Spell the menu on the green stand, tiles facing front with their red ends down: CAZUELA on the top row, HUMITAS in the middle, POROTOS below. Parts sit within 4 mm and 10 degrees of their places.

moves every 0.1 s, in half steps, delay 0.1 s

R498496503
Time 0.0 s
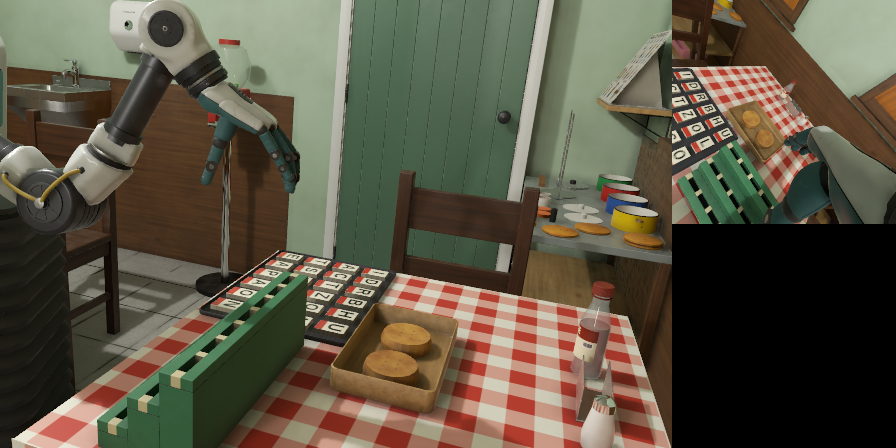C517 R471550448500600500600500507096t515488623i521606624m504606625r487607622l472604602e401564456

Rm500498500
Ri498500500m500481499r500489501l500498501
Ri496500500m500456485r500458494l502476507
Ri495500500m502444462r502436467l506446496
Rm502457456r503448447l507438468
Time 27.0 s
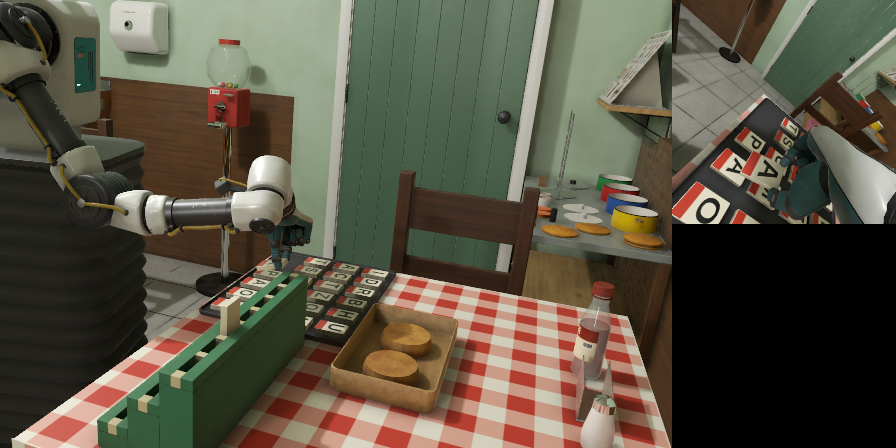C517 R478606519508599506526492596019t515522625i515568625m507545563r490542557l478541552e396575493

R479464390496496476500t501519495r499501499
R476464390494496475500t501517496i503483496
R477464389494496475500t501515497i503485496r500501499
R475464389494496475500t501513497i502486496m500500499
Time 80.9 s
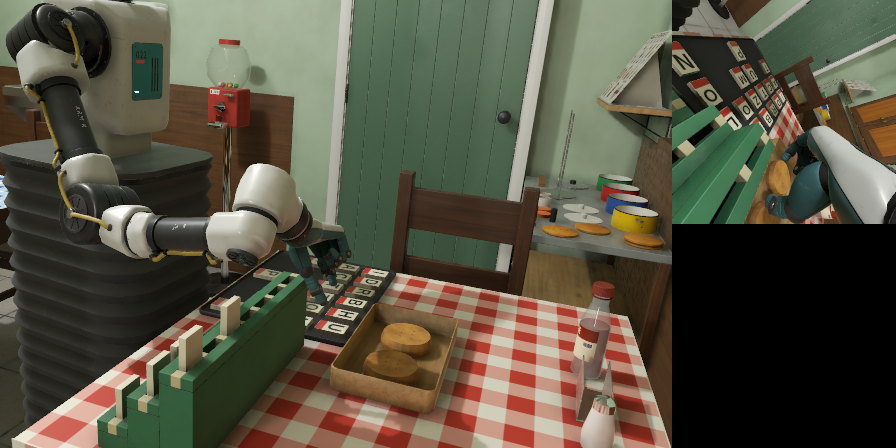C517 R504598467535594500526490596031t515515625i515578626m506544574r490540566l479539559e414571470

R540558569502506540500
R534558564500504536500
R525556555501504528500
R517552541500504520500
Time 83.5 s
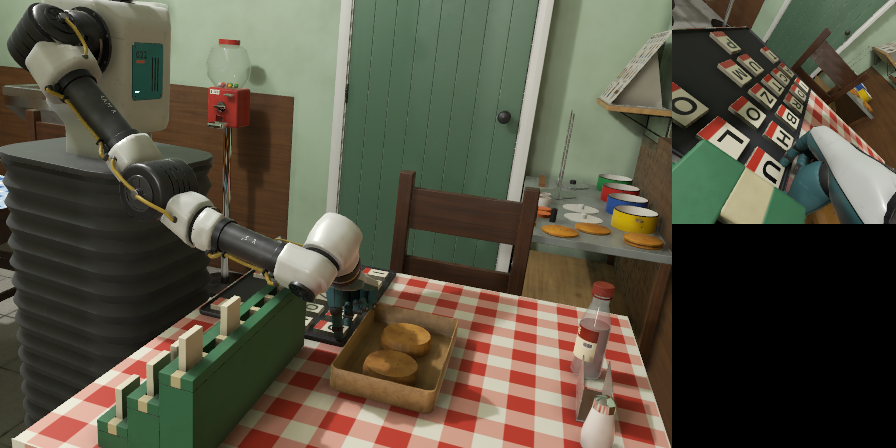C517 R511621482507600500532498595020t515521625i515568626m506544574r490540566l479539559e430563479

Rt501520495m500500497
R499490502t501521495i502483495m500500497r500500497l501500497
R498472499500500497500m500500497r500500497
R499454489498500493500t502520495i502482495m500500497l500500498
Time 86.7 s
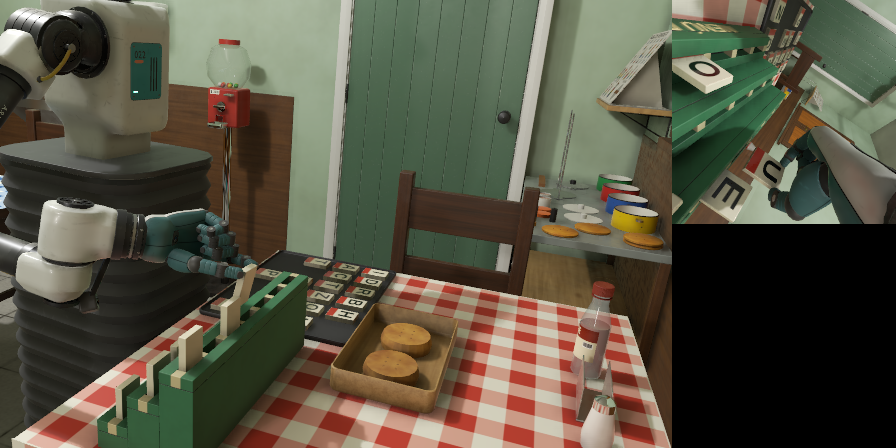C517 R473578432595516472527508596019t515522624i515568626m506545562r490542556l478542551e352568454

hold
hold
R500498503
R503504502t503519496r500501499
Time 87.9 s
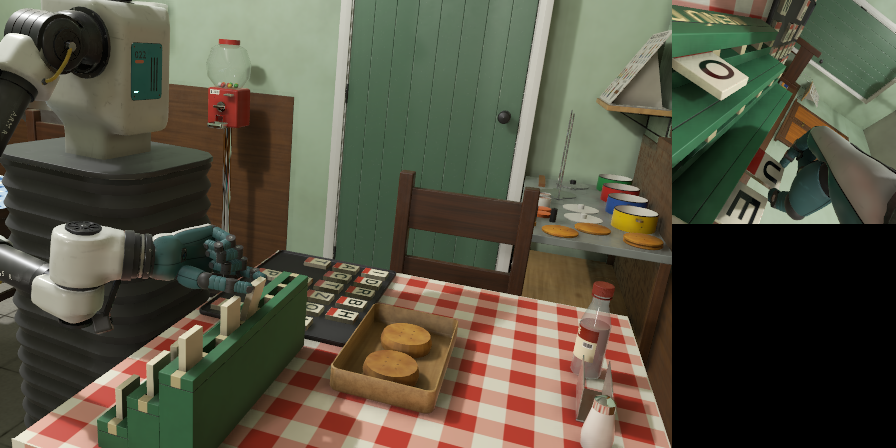C517 R474582432595510471529502596019t515522625i515567626m506545562r490543555l478542551e353573459

R477502507
R489506504
R500512500
R506514499
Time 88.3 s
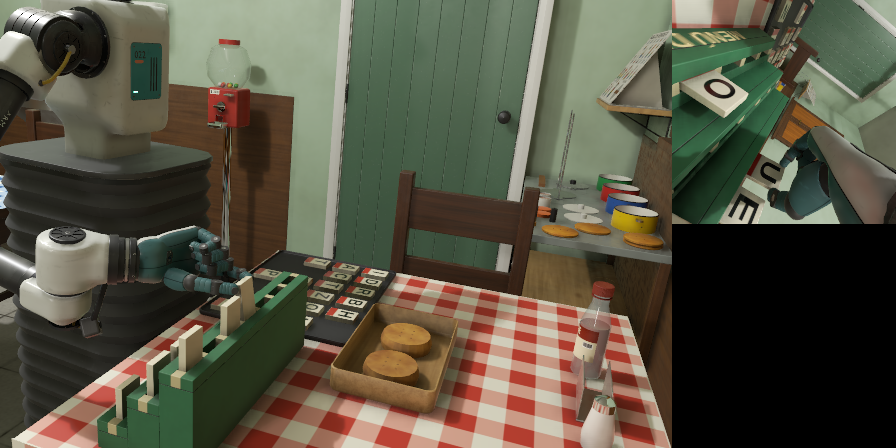C517 R470583433595509471529502596019t516522625i515567626m506545562r490543555l478542551e350572460

hold
hold
hold
hold
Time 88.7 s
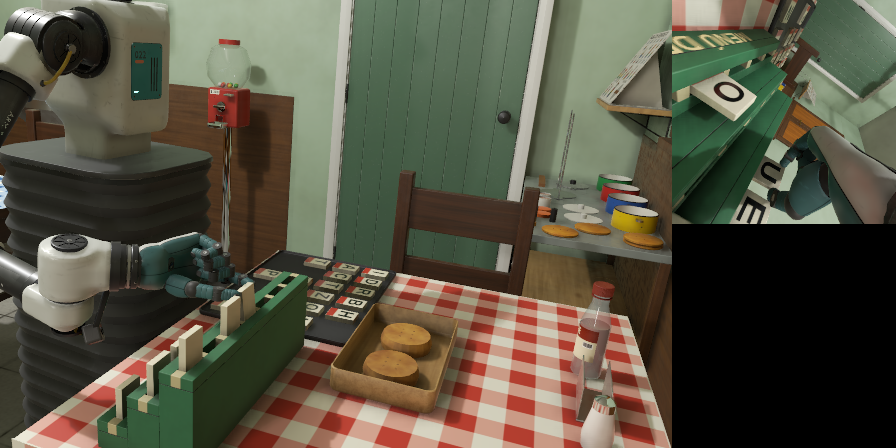C517 R471585433595508471529502596019t516522625i515567626m506545562r490543555l478542551e351573460

hold
R500500503
hold
hold
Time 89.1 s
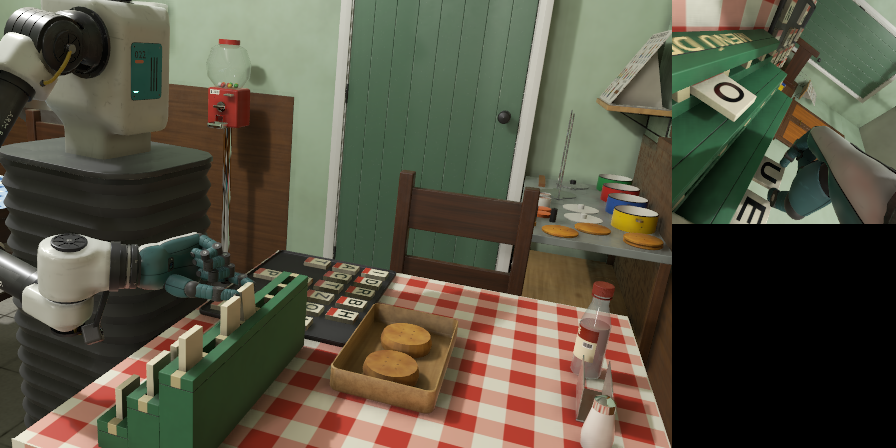C517 R471585433595508471529502596019t515522625i515567626m506545562r490543555l478542551e351573460

R500498503
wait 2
Rt501510498i501490498
R500496503t500501500i500500501
R494492505t500498500i500502500
R487486507t500496500i500504500
R476474512t500491500i500510499m500499503r500499502l500499501
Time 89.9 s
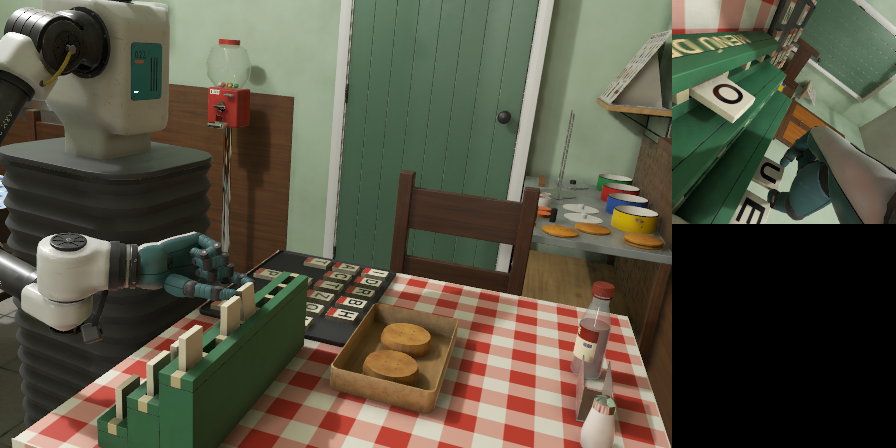C517 R470584433595509471529502596022t515520625i515570626m506545562r490543555l478542551e349572460

R472468514t500493499m500499507r500498506l501497503
R479468517502498504500t500497500m500498507r500499504l501498505
R495472519504496508500i500501500m500499507r500498504
R514476524506494515500m500500505r500499505l500500502
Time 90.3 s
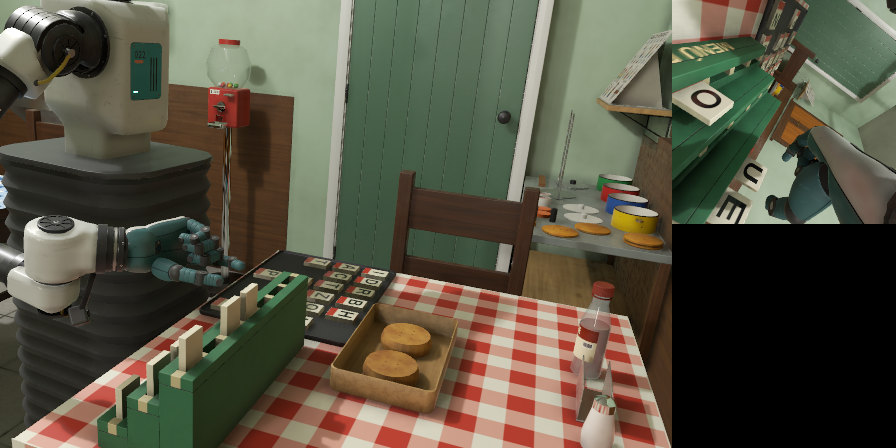C517 R466579436595512472528501596032t515514625i515579626m506543570r490541560l479539555e343566456

R528478526508494519500t500501500m500501504r500499505l500500503
R538480529512494524500r500500504l500500503
R544484532514494528500
R551492535515494532500l500500502
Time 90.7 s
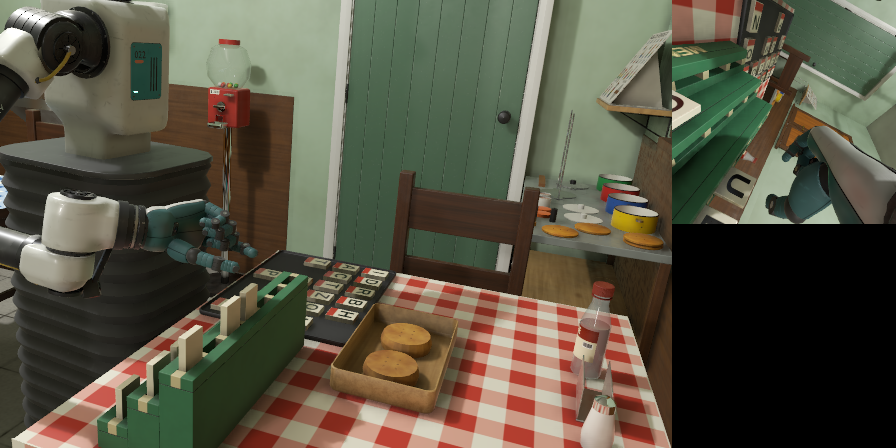C517 R472576442594527477524499597031t515515625i515578626m506544574r490540566l478539558e350567453

R555498537516494535500
R555508537515496539500
R553516536515496542500
R552522538515498542500
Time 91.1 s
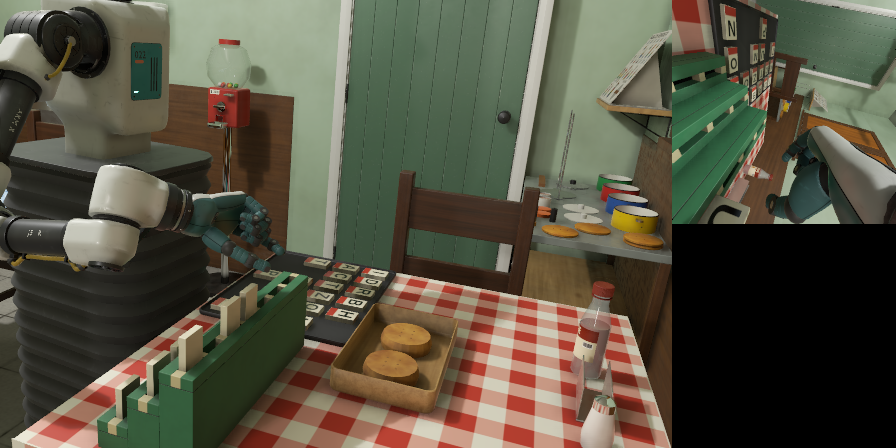C517 R482579449584551484522495597031t515515625i515578626m506544574r490540566l478539559e368573455

R551524539515498539500
R551526542514500541500
R549526541514500541500
R548524542514500541500
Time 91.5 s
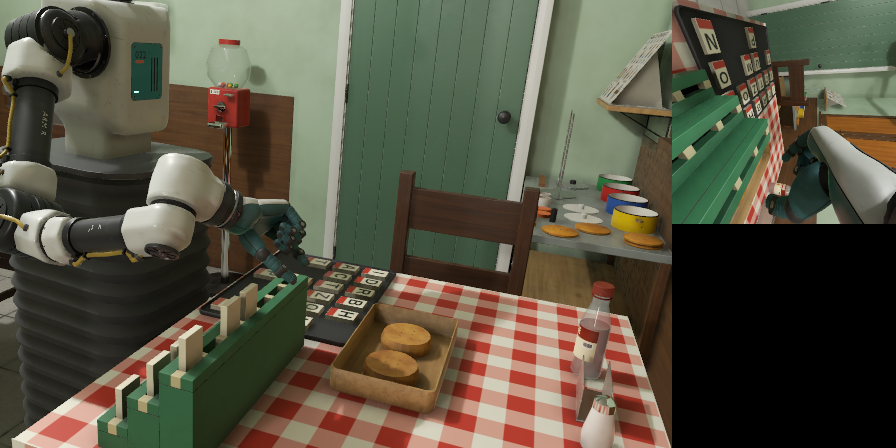C517 R491585456567573490523492597031t515515625i515578626m506544574r490540566l478539559e388576461

R545524543512500540500
R542524543511500541500
R538526545511502541500
R534526547509500540500
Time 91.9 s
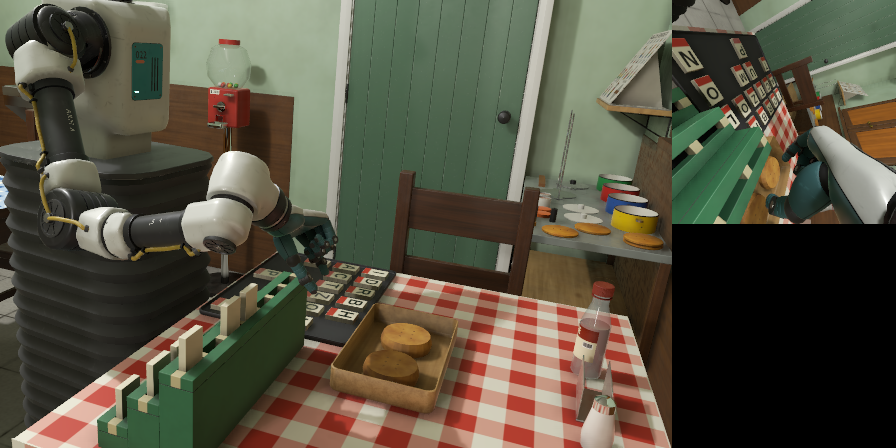C517 R499592464545589496526491596031t515515625i515578626m506544574r490540566l478539559e407574467

R532528550509500540500
R526528551509500540500
R522530553509502540500
R516528551508500542500
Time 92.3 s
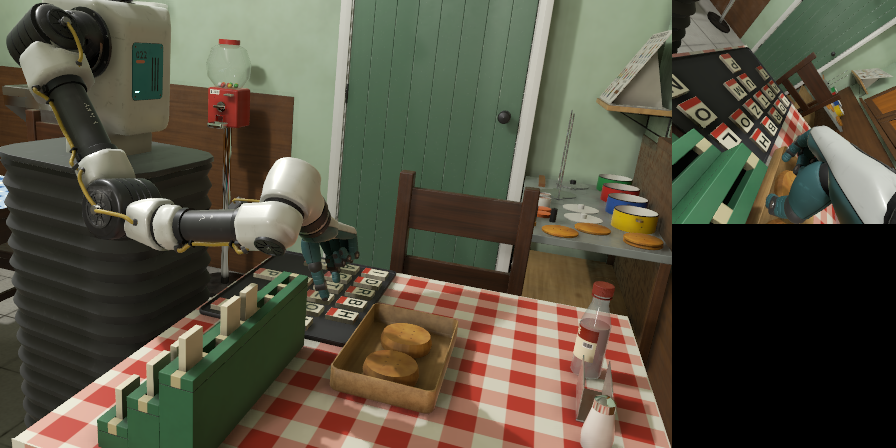C517 R504599474519598502529492595031t515515625i515578626m506544574r490540566l478539559e420569473

R511528551508500542500
R502530550507500541500
R492534547508502539500
R478534538508502539500
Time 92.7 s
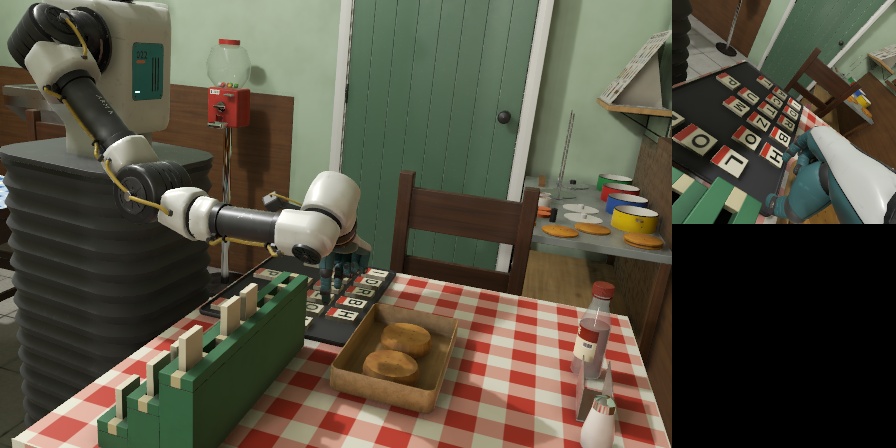C517 R503605483491599508531495595031t515515625i515578626m506544574r490540566l478539559e430563478

R468536531509502537500
R464538517507502531500
R467540510506502525500
R476540504503500515500
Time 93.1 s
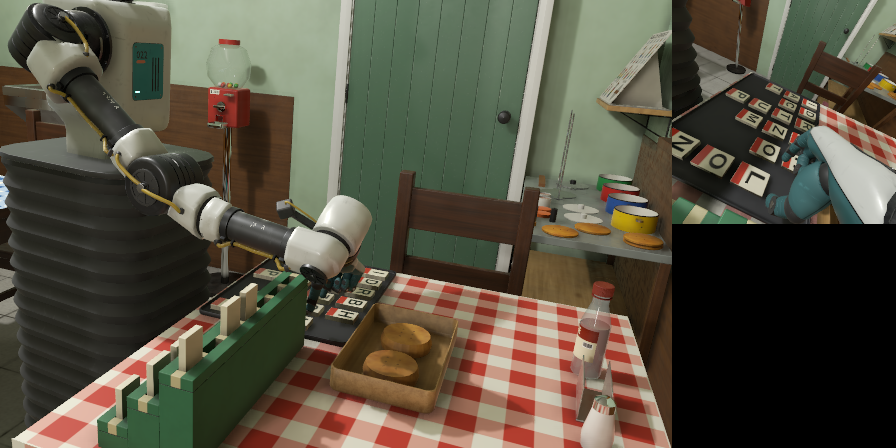C517 R496613487470595513533498594031t515515625i515578626m506544574r490540566l478539559e433560478

R488538503
R496524502
hold
R499498502
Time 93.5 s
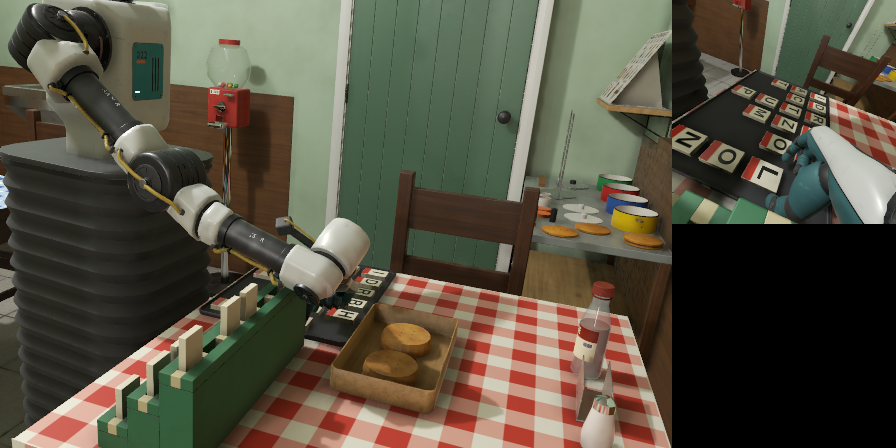C517 R495619487467594513532498595031t515515625i515578626m506544574r490540566l478539559e434558477

hold
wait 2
R498510503t500505500i500494500
R498522506
R498520506t500505500i500494500
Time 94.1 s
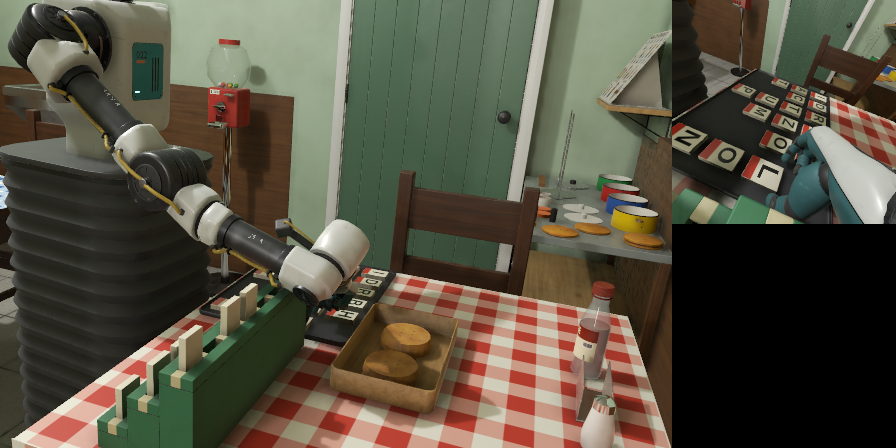C517 R495621488467594513532498595026t515518625i515574626m506544574r490540566l478539559e434557477

R499506504500500500500t500505500i500494500
Ri500494500
Rt499505500i500493500
Rt499506500i501493500
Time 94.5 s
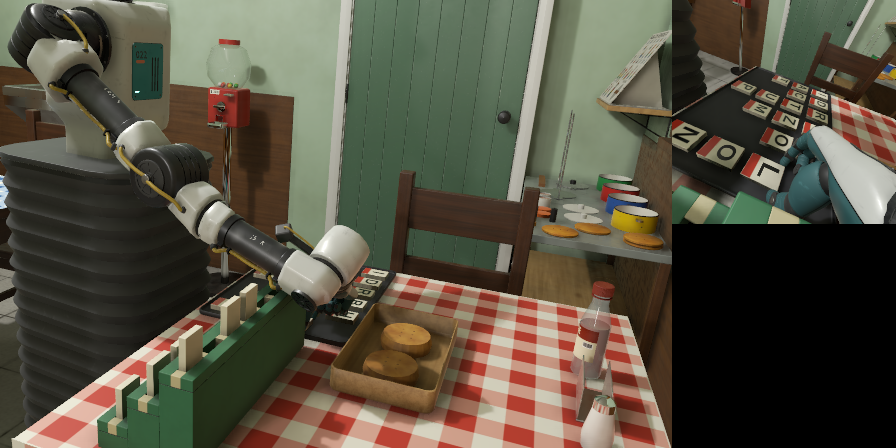C517 R495622487467594513532498595021t516520625i515569626m506544574r490540566l478539559e435556477

Rt499505499i501495499
Rt500512497i502489496m500500498r500500498l501500498
Rt500519495i502484494m500500497r500500497
Rt500520495i502484495l501501497
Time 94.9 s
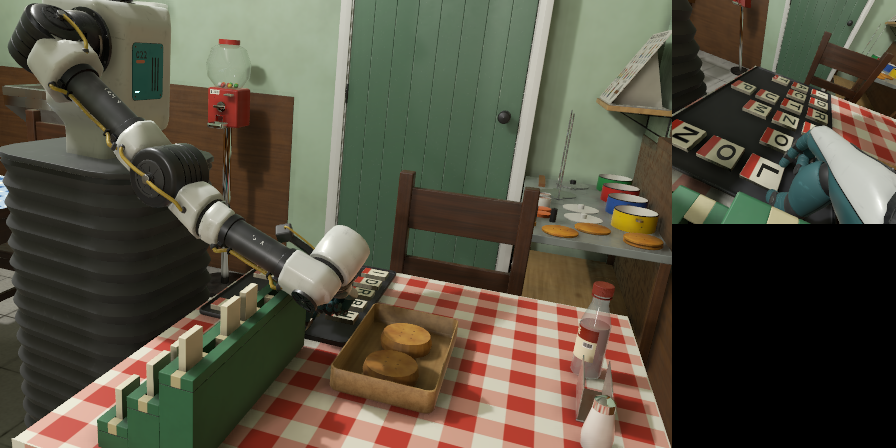C517 R495622487467594513532498595020t517520624i516566625m506544572r490540564l479539558e435556477

R498492503t500519496m500500497r500500497
R500478503m500500497r500500497l501500498
R508462499498500496500t500516497i502486497m500500497l500500498
R523450493494500488500t500510498i501491498m500500497r500500497l500500498
